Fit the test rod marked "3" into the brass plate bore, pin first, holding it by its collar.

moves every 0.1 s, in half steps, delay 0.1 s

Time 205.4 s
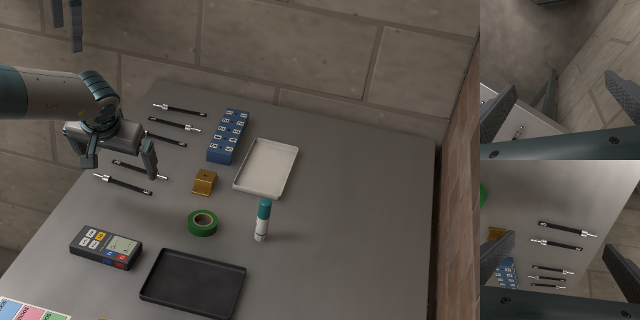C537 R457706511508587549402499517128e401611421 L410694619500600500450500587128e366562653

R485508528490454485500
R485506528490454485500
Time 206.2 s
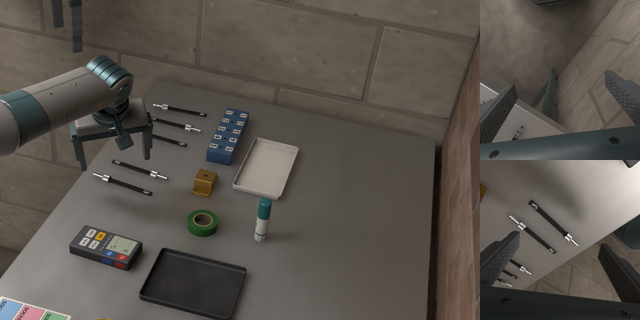C537 R453709520495592539407510466103e405639427 L410694619500600500450500587128e366562653

R485502528489452498487
R487504526489452498500
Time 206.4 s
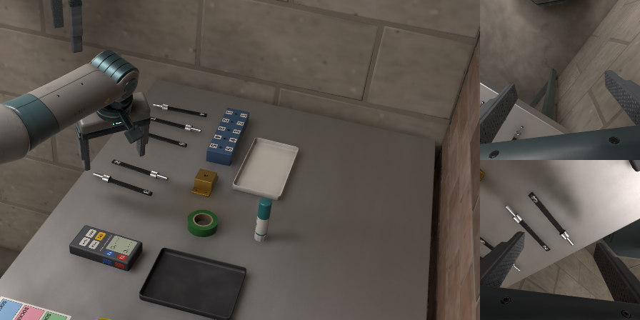C537 R452709522491593535412510453089e408645431 L410694619500600500450500587128e366562653

R484504526491452501487
R486506525491452501500
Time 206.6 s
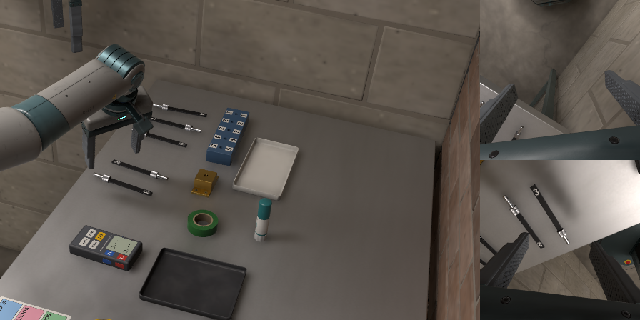C537 R452710524488594532417508444089e410647433 L410694619500600500450500587128e366562653

R486508525492452503487
R486510525493452505500
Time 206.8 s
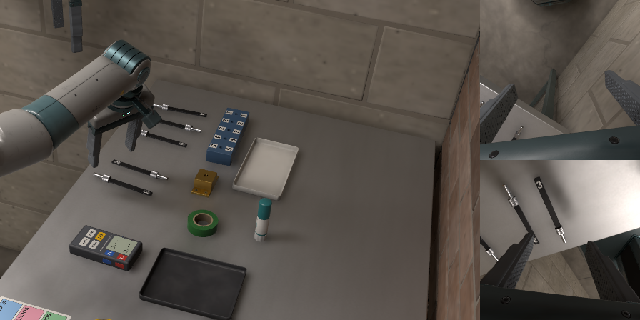C537 R450710526482595527428506431063e414653440 L410694619500600500450500587128e366562653

R487516526495452506487
R486522525496452508500
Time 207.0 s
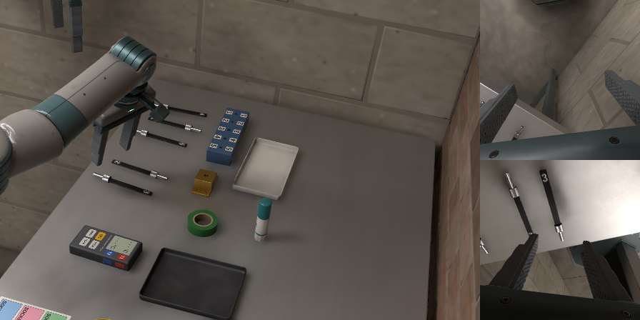C537 R450711528478595523438504422051e417656444 L410694619500600500450500587128e366562653

R487532524497454510486
R489542520499460508500
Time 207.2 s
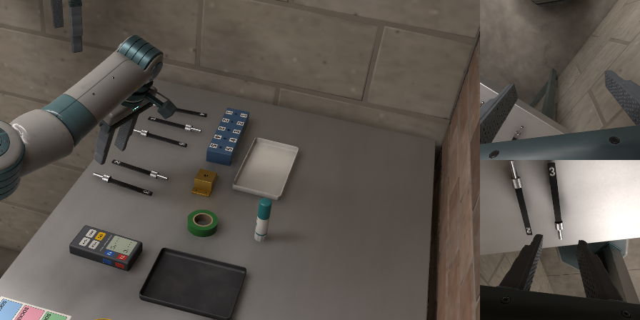C537 R449713529474595520446502416050e418658447 L410694619500600500450500587128e366562653

R490546514499468506500
R493542507500480503500
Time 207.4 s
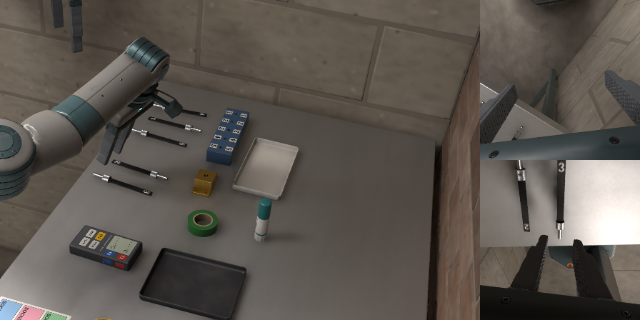C537 R448716531469594516456501410036e420661452 L410694619500600500450500587128e366562653

R493530505
R497516502500496500500
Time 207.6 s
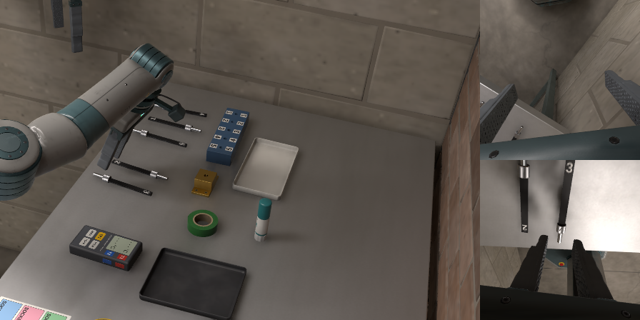C537 R448721532466593513464500407036e421664455 L410694619500600500450500587128e366562653

hold
hold
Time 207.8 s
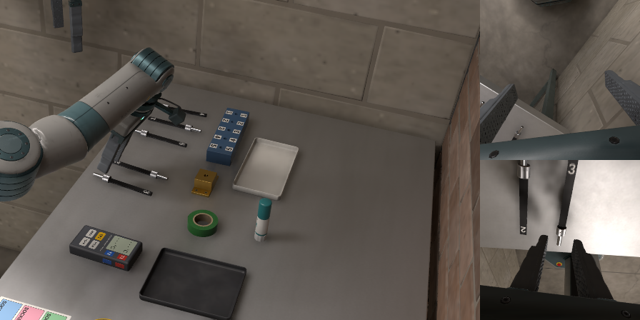C537 R448722532466593513465500406036e421664455 L410694619500600500450500587128e366562653

hold
hold
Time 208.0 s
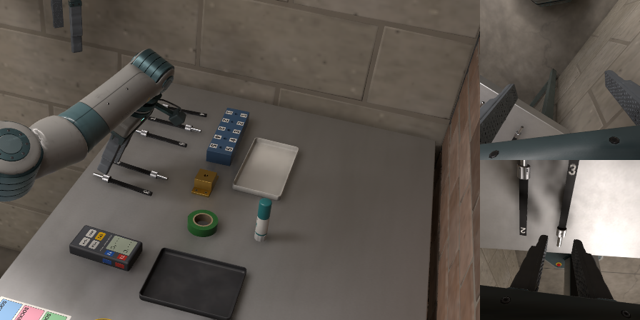C537 R448722532466593512465500406036e421664455 L410694619500600500450500587128e366562653

hold
hold
R494494499
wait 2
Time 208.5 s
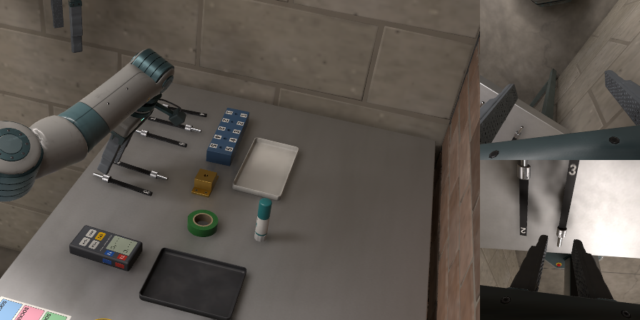C537 R448722532466593512465500406036e421664455 L410694619500600500450500587128e366562653

hold
R497498502
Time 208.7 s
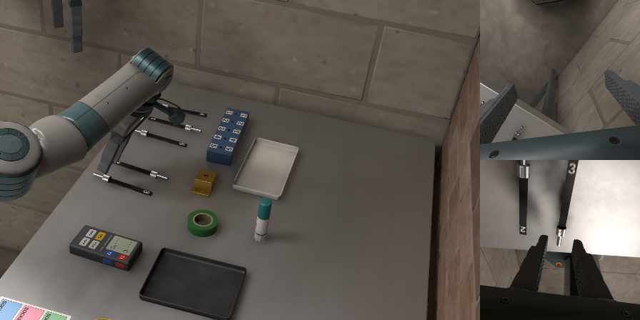C537 R447722532466593513465500406036e421664455 L410694619500600500450500587128e366562653

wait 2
R498506501
R499516498
R499532498
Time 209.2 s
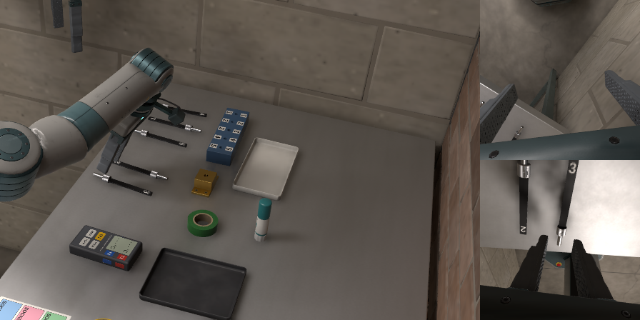C537 R447722532466593512465500406036e420664455 L410694619500600500450500587128e366562653

R497542500
R497544500
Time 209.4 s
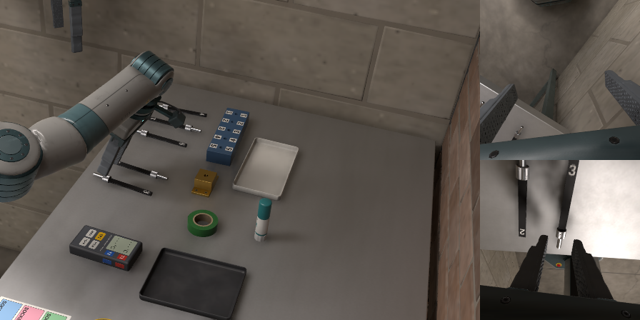C537 R448725532466593513465500406036e420665455 L410694619500600500450500587128e366562653

R498538501
R500528500502500499500
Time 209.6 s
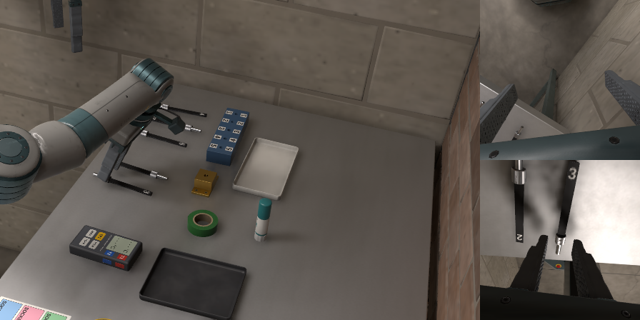C537 R447729532466593512465500406036e419667455 L410694619500600500450500587128e366562653

R498518501
hold
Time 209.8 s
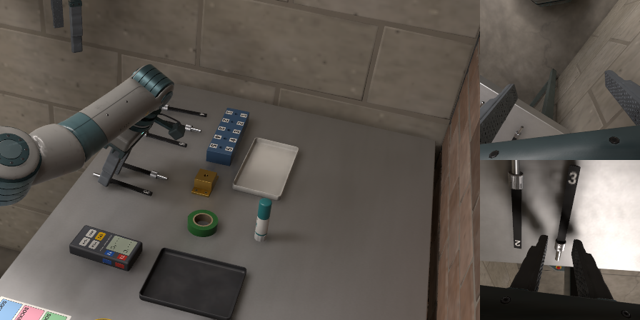C537 R448731532466593513465500406036e419668456 L410694619500600500450500587128e366562653

hold
hold
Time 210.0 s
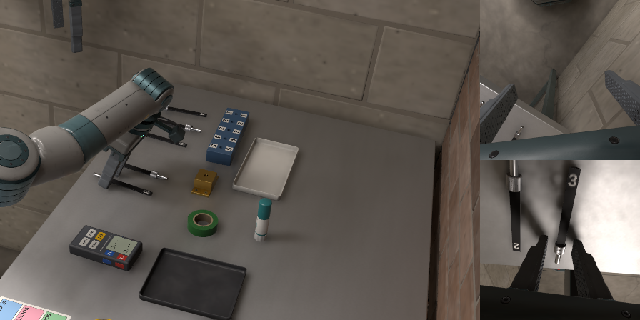C537 R448732532466593513465500406036e419668456 L410694619500600500450500587128e366562653

R497498502500500500472
hold
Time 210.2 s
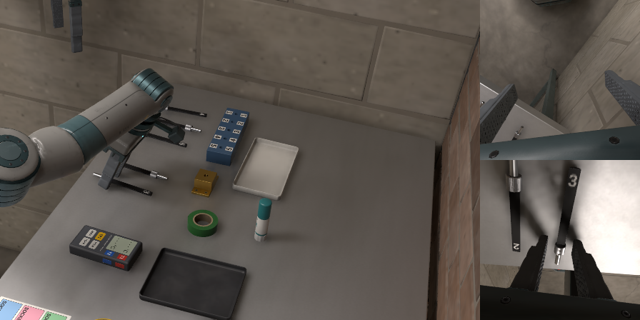C537 R448732532466593513465500406036e419668456 L410694619500600500450500587128e366562653

hold
R497498500
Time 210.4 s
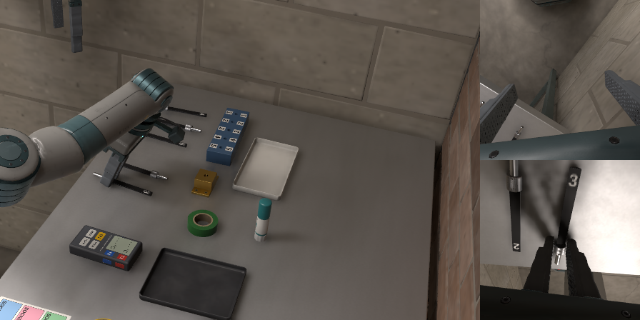C537 R448732532466593513465500406015e419668456 L410694619500600500450500587128e366562653

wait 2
R497488500
R498478501499500498500
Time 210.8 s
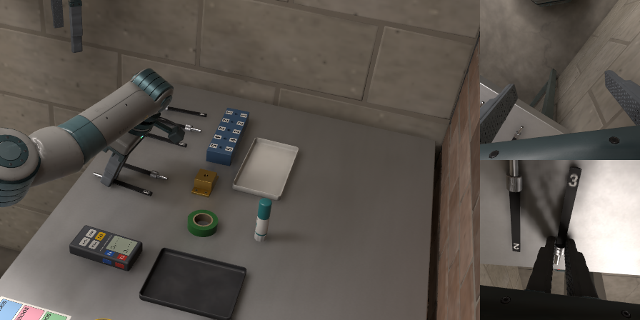C537 R448732532466593513465500406015e419668456 L410694619500600500450500587128e366562653

R501460502496500488500
R503450500492500479500
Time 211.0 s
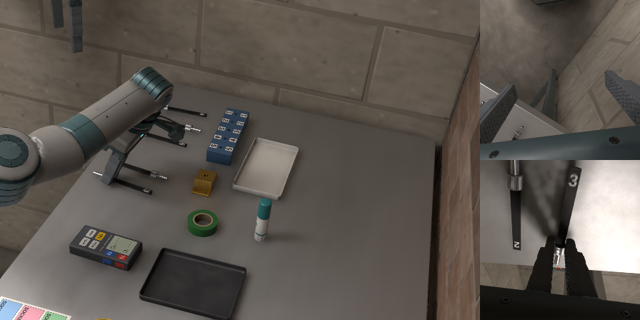C537 R448730532467594513465500406015e419667455 L410694619500600500450500587128e366562653

R504448499490498473500
R506452501490498473500
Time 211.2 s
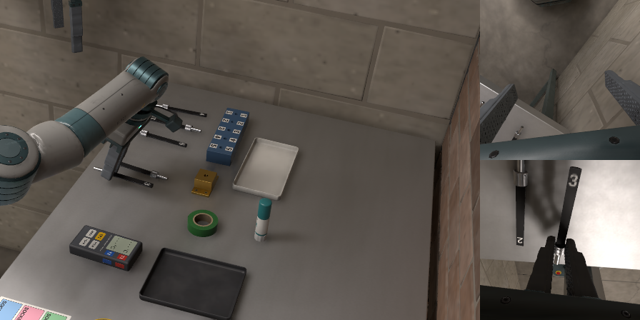C537 R448726532474596510465501406015e419665454 L410694619500600500450500587128e366562653

R506464501495498479500
R504474502495500486500
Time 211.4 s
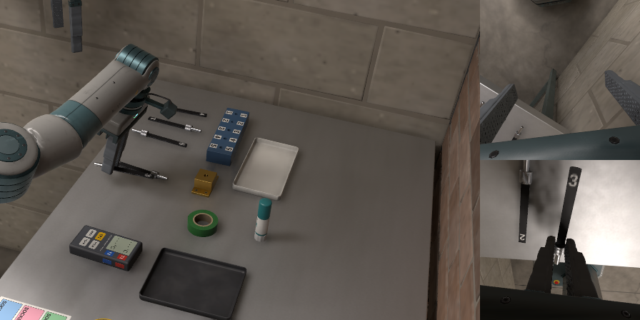C537 R449723532481598508466501406015e420663453 L410694619500600500450500587128e366562653

hold
R500492500
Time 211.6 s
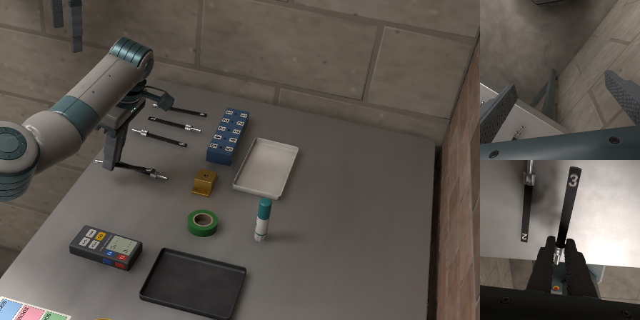C537 R449722532483598507466501406015e420663453 L410694619500600500450500587128e366562653

hold
hold
R508490501499500496500
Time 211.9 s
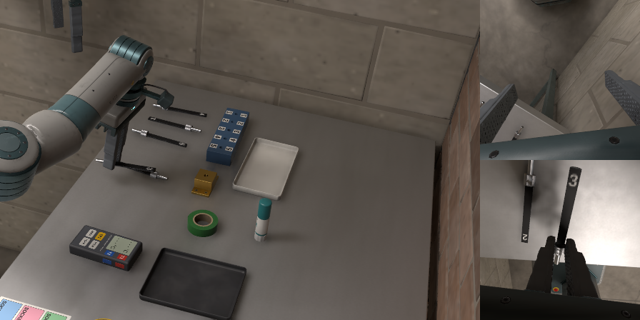C537 R450721532484598507466501406015e420662453 L410694619500600500450500587128e366562653

R521484502497500490500
R537476503494498477500
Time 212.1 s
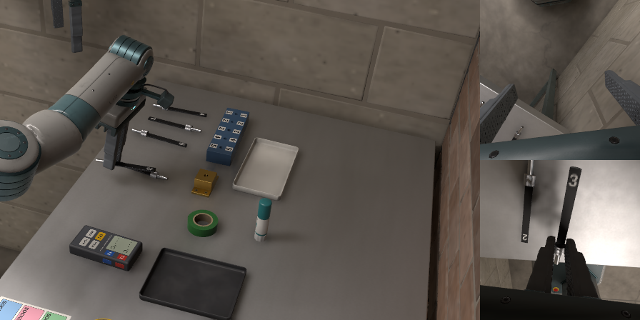C537 R450721532484599507466501406015e420662453 L410694619500600500450500587128e366562653

R547474504488498466500
R555472505487498458500
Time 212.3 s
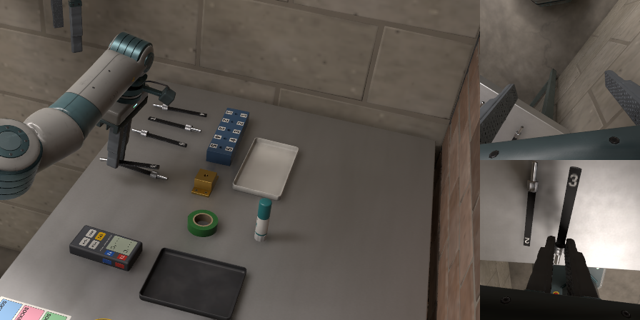C537 R452720532488599506466501406015e421662454 L410694619500600500450500587128e366562653

R560472504485498454500
R565472505485498452500
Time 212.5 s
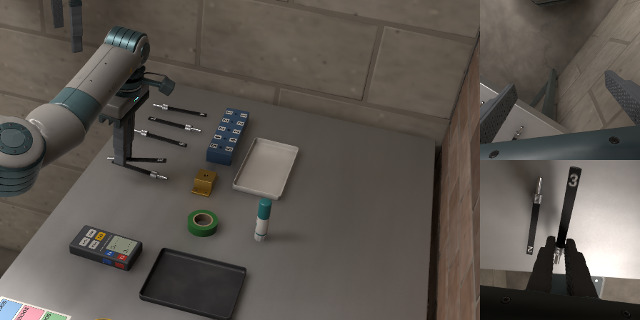C537 R458717533502600501467501406015e423661455 L410694619500600500450500587128e366562653

R567474504484498450500
R570474505484496450500
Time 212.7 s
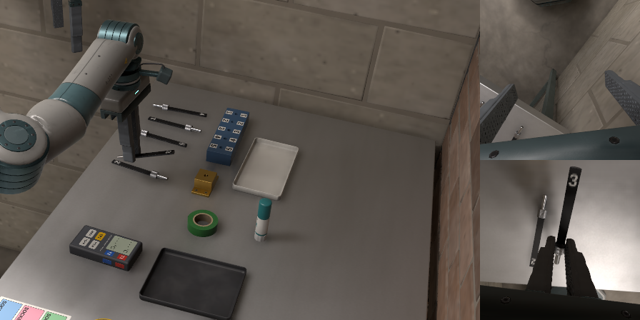C537 R463715533515599497468502405015e424661457 L410694619500600500450500587128e366562653

R570476505484496450500
R570478505484496450500
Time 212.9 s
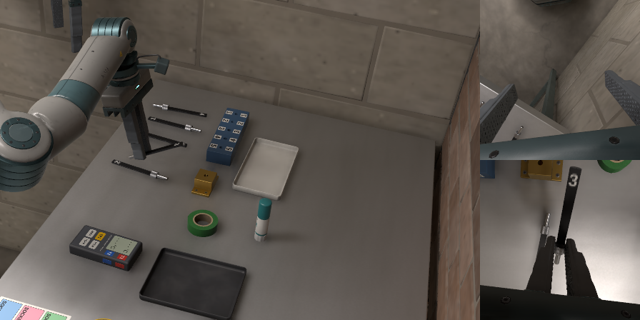C537 R468714533525597493468502405015e424661458 L410694619500600500450500587128e366562653

R570480505484498450500
R567484504485498452500
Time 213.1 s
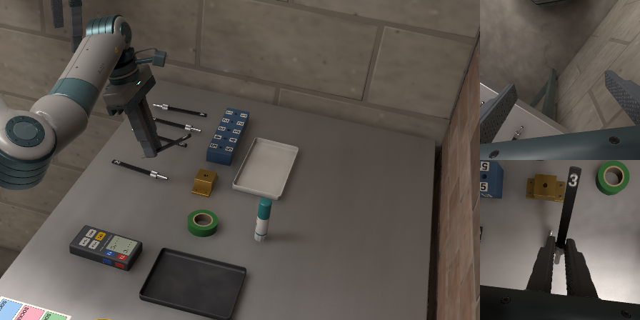C537 R475712534541590489470502405015e425662460 L410694619500600500450500587128e366562653

R565486505485498452500
R562488505484498450500
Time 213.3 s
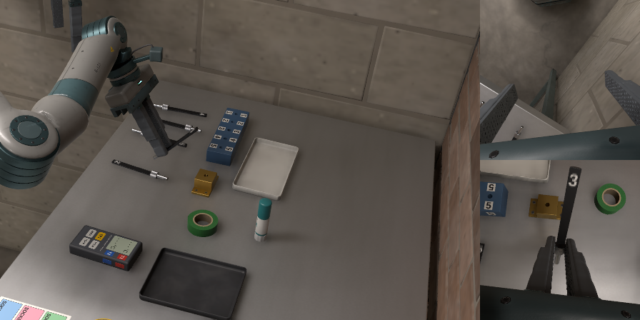C537 R479711534550586486470502405015e426662461 L410694619500600500450500587128e366562653

R562490505484498450500
R557494504484496450500
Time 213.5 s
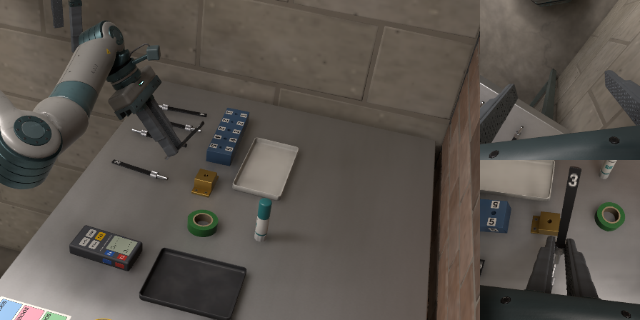C537 R486710534563575482471501404015e426665464 L410694619500600500450500587128e366562653

R552498505484496450500
R547502504484496450500
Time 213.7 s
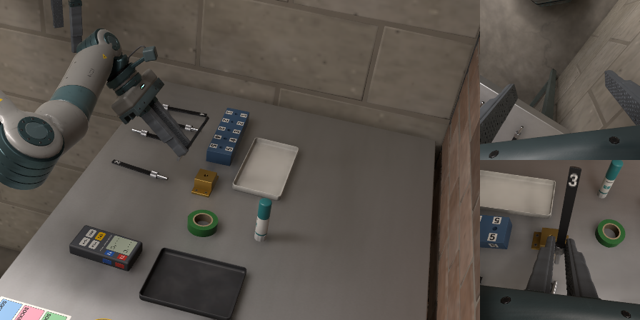C537 R490710534571568480472501404015e426666465 L410694619500600500450500587128e366562653

R543504502485498452500
R535508505486498456500
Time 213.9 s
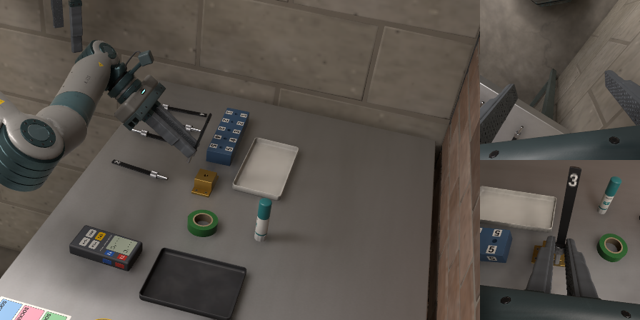C537 R494710534579557478473500404015e425668466 L410694619500600500450500587128e366562653

R530512504488498462500
R520516503491498474500
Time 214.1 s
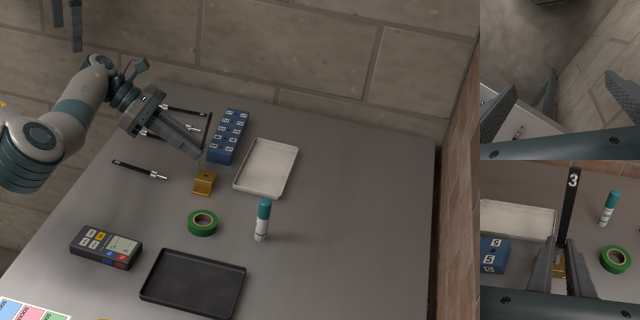C537 R498711535587543476473500404015e424672469 L410694619500600500450500587128e366562653

R514520502
R507516500
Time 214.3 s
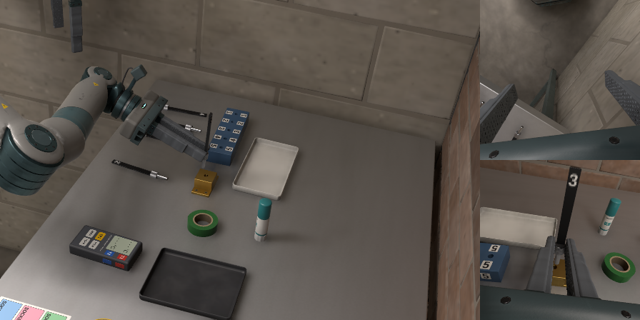C537 R500713535590537475474500404015e424673469 L410694619500600500450500587128e366562653

hold
hold
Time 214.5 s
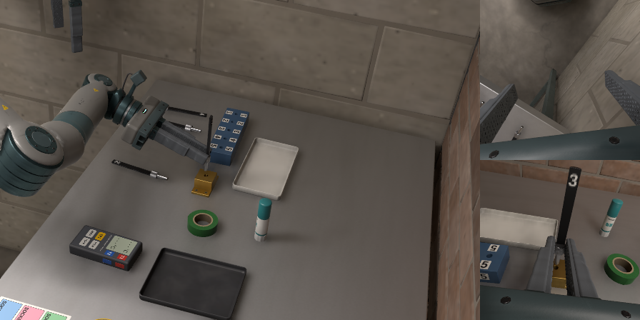C537 R501714535591535475474499403015e423674470 L410694619500600500450500587128e366562653

hold
hold
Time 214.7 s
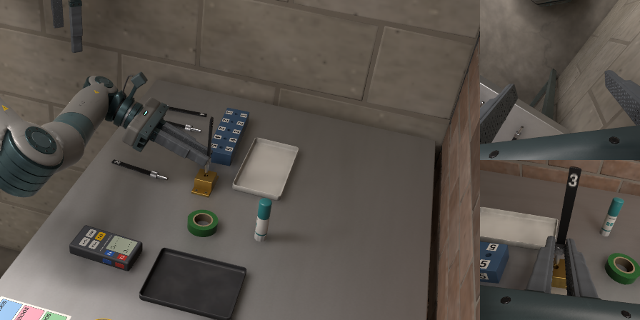C537 R501715535591535475474499403015e423674470 L410694619500600500450500587128e366562653

R496498501
R496502501499500498500
R496506501
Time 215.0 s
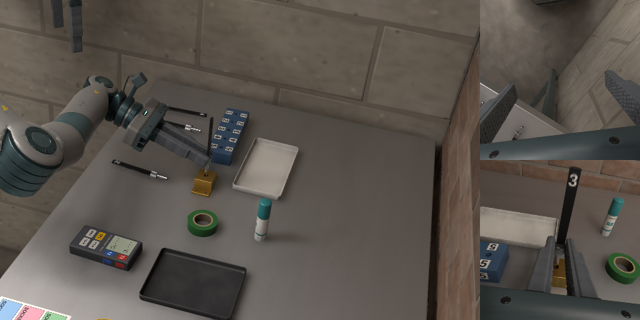C537 R501715535591535475474499403015e423674470 L410694619500600500450500587128e366562653

R496508501
R498506501
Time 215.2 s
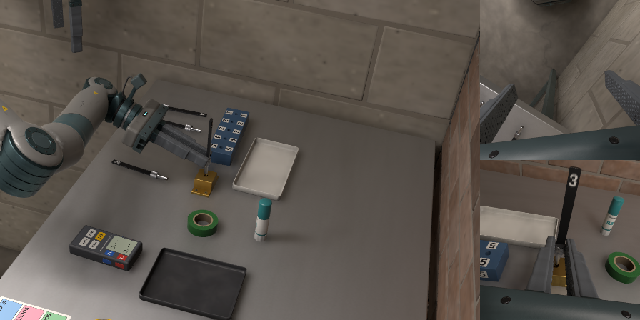C537 R501716535591534475474499403015e423675470 L410694619500600500450500587128e366562653

R498504501
R498504501
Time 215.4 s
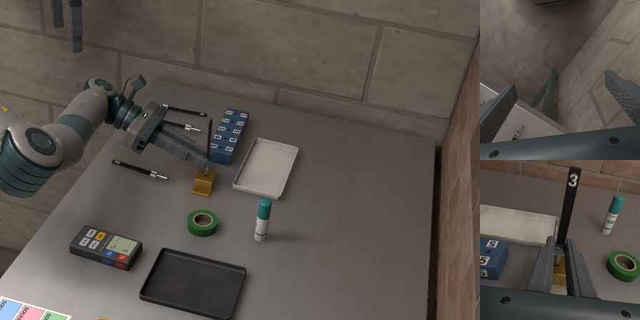C537 R501717535591534475474499403015e423675470 L410694619500600500450500587128e366562653

R497504500
R497504500
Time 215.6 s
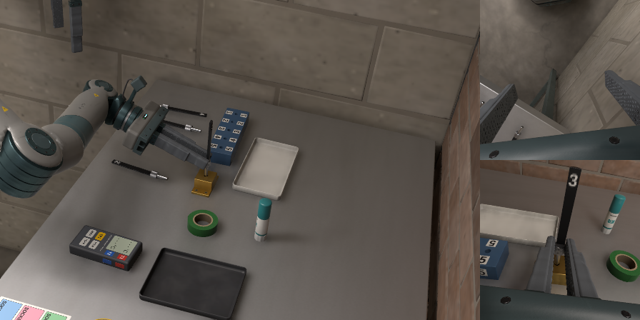C537 R501717535591534475474499403015e423675471 L410694619500600500450500587128e366562653

R497506500
R496508501
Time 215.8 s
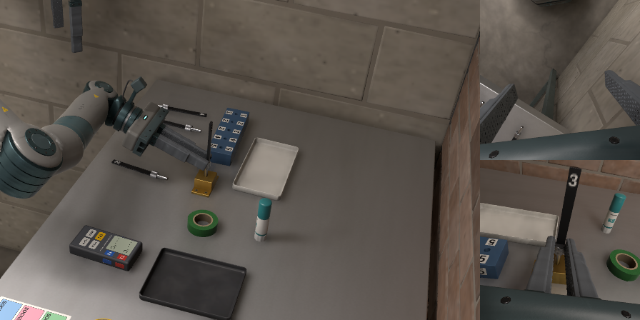C537 R501718535591534475474499403015e422675471 L410694619500600500450500587128e366562653

R496510501
R496512501
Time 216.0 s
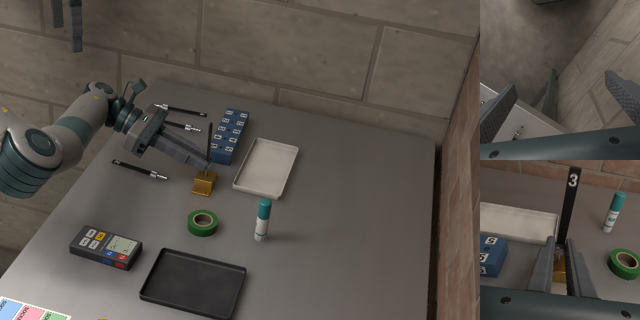C537 R501719535591534475474499403015e422676471 L410694619500600500450500587128e366562653

R496512501
R496512501
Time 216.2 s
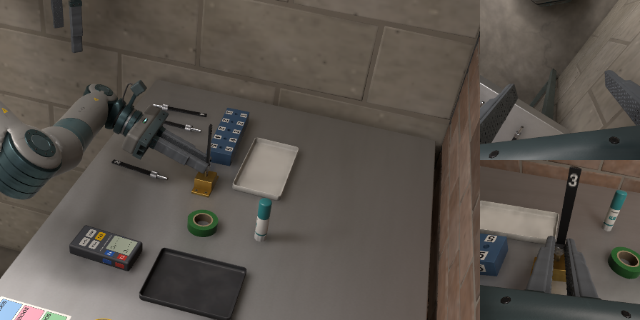C537 R501720535591534475474499403015e422676471 L410694619500600500450500587128e366562653

R496512501
R497512502
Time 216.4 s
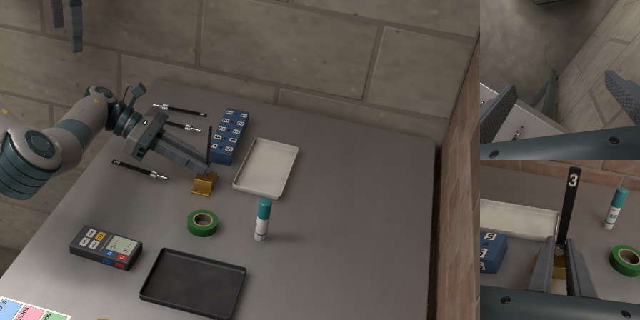C537 R501721535591534475474499403015e422677471 L410694619500600500450500587128e366562653

R497512502
R497508502
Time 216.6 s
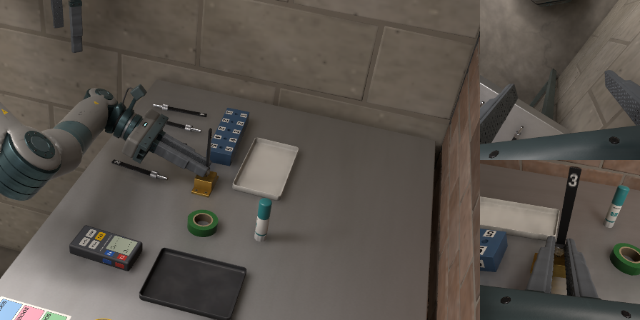C537 R501723535591534475474499403015e422677472 L410694619500600500450500587128e366562653

R496506501
hold
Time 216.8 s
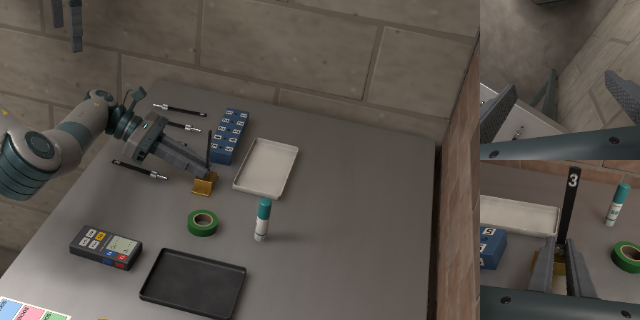C537 R501723535591534475474499404015e421678472 L410694619500600500450500587128e366562653

hold
R496500501
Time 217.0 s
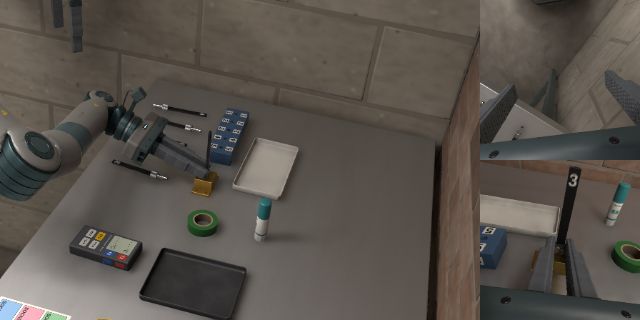C537 R501724535591534475474499403015e421678472 L410694619500600500450500587128e366562653

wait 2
R496498501498500501515
R496496501498500501530
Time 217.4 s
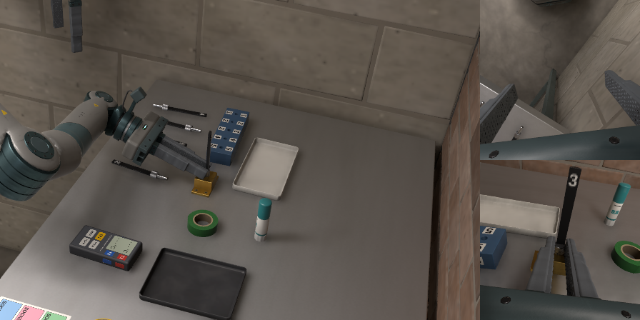C537 R501724535591534475474499403015e421678472 L410694619500600500450500587128e366562653

hold
hold
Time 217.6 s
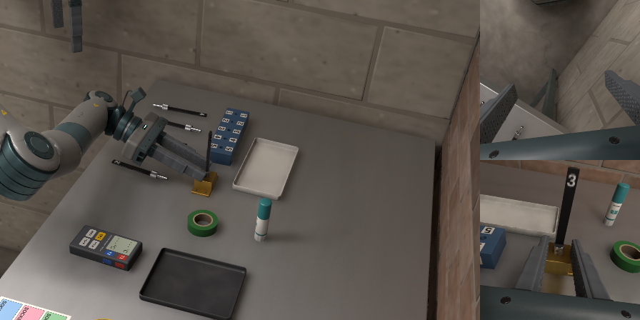C537 R500724535591534475474498404045e421678472 L410694619500600500450500587128e366562653

hold
hold
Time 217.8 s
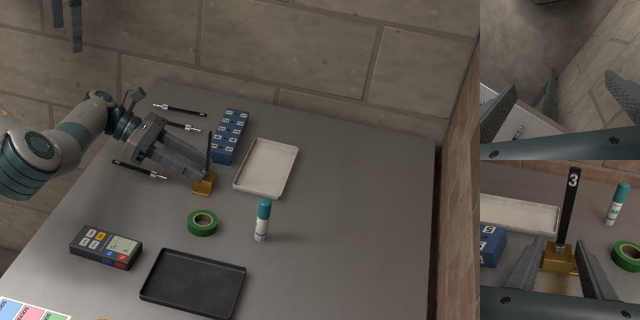C537 R501724535591534475474498403045e421678472 L410694619500600500450500587128e366562653

R491492501
R483490504501500502500
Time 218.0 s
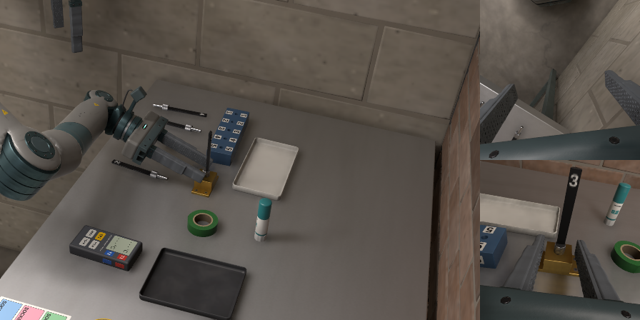C537 R501724535591534475474498403045e421678472 L410694619500600500450500587128e366562653

R474486509503500508500
R465482510505500514500
